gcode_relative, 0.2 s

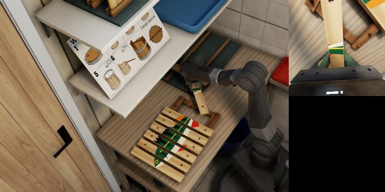R 525 105 87, 1 -2 -100, 37 93 -1, 42. Base. Camera -420 772 1604, 56 -21 -80, -52 -84 -14

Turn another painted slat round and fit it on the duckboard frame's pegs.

G91 G1 X-27.9 Y38.2 Z-2.0 A0.1 B-0.5 C16.6 S29.4
